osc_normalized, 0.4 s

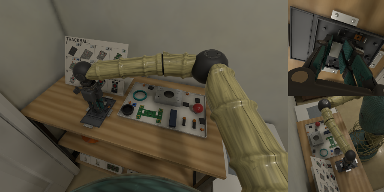R 504 395 826, 0 -1 -100, 100 -1 0, 26. Base. Camera 129 24 1374, 68 20 -70, 29 -96 0

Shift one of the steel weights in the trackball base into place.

[0.014, 0.001, 0.078, 0.000, 0.000, 0.000, 0.38, 0.000, 0.000, 0.000]
